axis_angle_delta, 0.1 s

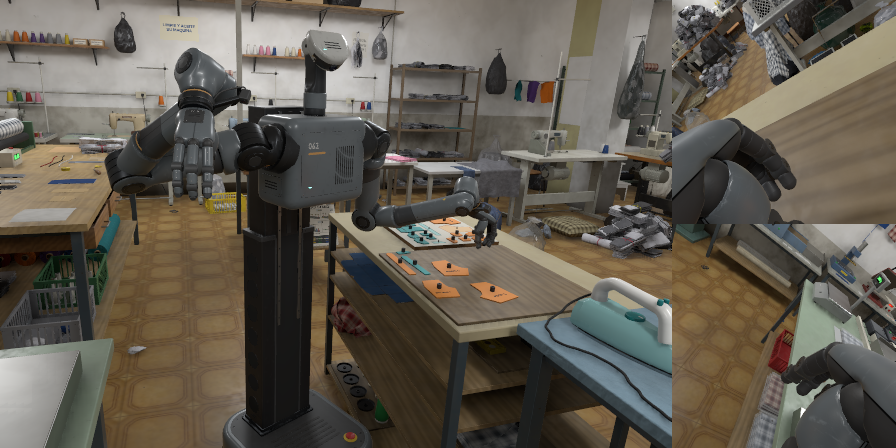R 332 -490 398, 0 0 -100, 82 -57 0, 96, tips 17 -13 122, 29 106 123, 6 107 125, -18 107 121. L 306 551 74, -1 1 -100, -10 -99 -1, 28, tips 17 -25 123, 26 -69 124, 6 -69 124, -13 -40 67. Base. Camera 1131 -904 583, -70 65 -28, 67 74 4

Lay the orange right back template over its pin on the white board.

right position: 0.0 0.0 0.0
left position: 4.0 -4.0 0.0; rotation: -0.09 -0.13 -0.99 3.0; gripper: 2.8; thumb: 0.0 0.0 0.0; index: 0.0 -0.1 0.1; middle: 0.0 0.0 0.0; ring: 0.0 0.0 0.0
base: 0.0 0.0 0.0
